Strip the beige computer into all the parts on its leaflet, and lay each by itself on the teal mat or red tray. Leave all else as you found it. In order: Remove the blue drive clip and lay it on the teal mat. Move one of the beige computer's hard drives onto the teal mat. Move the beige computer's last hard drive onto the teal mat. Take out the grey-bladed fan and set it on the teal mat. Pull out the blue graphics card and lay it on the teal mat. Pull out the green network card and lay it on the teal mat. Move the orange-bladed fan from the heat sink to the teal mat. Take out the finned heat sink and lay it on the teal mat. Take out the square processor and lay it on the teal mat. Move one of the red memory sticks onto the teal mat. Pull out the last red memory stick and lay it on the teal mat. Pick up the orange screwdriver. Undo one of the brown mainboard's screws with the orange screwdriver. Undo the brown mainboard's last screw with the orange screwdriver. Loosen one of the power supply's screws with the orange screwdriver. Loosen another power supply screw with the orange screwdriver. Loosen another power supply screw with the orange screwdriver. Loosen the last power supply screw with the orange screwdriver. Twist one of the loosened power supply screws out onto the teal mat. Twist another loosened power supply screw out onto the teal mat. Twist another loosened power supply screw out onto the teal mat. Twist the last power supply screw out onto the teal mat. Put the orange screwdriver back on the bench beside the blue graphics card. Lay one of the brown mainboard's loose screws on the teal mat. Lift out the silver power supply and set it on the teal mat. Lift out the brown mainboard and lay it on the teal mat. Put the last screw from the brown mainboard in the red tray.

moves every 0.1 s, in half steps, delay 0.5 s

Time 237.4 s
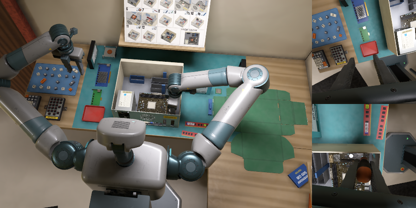C564 R523852418500600500487500401029e601754402 L405801444500600500598500478050e335759403

R500508498500342502500e502516504
R500508498500342502500e502516504
R500508498500344502500e502516504
R500508496500344502500e500514504
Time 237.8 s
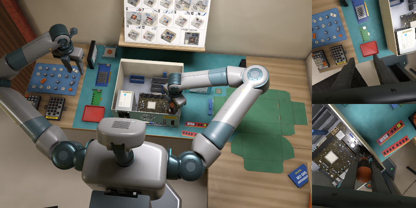C564 R523852419500600499565500424029e601755402 L405801444500600500598500478050e335759403

R500508496500344502500e500514504
R502508496500348502500e502514502
R502508496500386502500
R502508496500430500500
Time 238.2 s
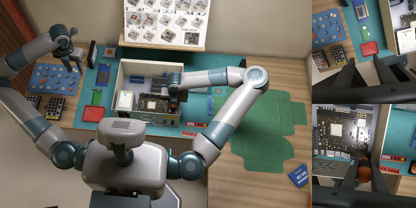C564 R523852419500600499600500498029e601757403 L405801444500600500598500478050e335759403

hold
hold
hold
hold
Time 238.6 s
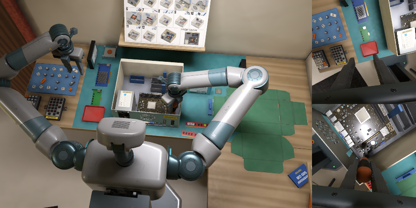C564 R523852419500600499569500572029e601758403 L405801444500600500598500478050e335759403

R502498498
R502488498500506500500
R502486498500546500500
R502486498500592500500e502488496
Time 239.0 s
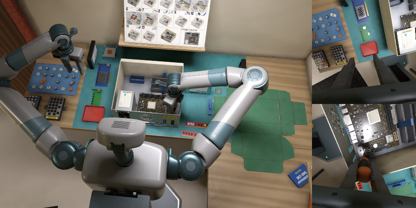C564 R523852419501600499553500585029e601758403 L405801444500600500598500478050e335759403

R502492496500628500500e502488496
R502496496500644500500e502486496
R502498498500650500500
R502500498500652500500
R500500498500654500500e496492500
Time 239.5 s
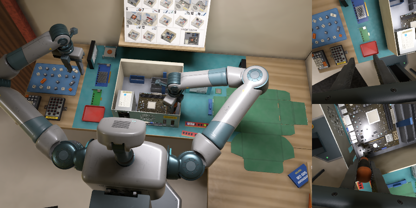C564 R523851419501600499558500581029e602758403 L405801444500600500598500478050e335759403

R500498498500654500500
R500498498500654500500e496486498
R502498498500654500500
R502498498500654500500
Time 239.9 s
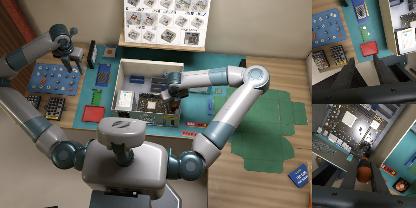C564 R523850419500600499597500522029e602755402 L405801444500600500598500478050e335759403

R502498498500654500500e498488498
R502498498500654500500
R502498498500654500500
R502498496500654500500e492488501
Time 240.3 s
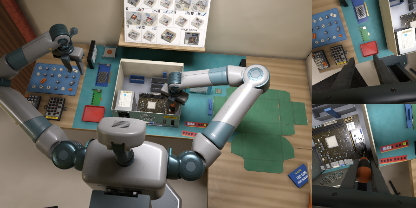C564 R523850419499600499582500443029e601754402 L405801444500600500598500478050e335759403

R502498496500654500500
R500498496500654498500
R500498496500654498500e486486505
R500498498500654498500
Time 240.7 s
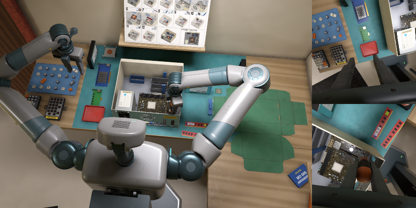C564 R523850419499600500512500401029e601752401 L405801444500600500598500478050e335759403

R502498498502654500500e490484501
R502500498502654500500
R502500498502654500500e488490503
R500504496500648500500
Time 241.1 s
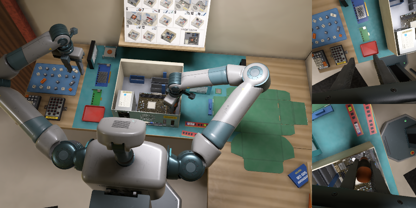C564 R523850419500600500434500425029e600750401 L405801444500600500598500478050e335759403

R500510498500612500500e489496507
R500516498500566500500
R500514498
R502510498
